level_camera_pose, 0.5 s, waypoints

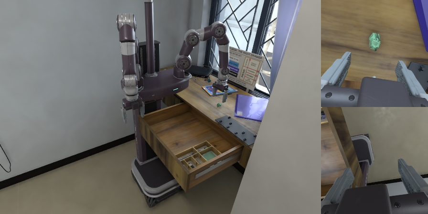R -152 631 888, 0 100 -1, -87 0 -50, 94. L 436 730 1277, -1 100 -1, 49 0 -87, 94. Base. Camera 1696, 0 54 84, 100 1 0
R462658472500600499413500450094 L609682569499600499549500413094 B500500500

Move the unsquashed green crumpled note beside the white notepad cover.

L610682570500600500553501415094
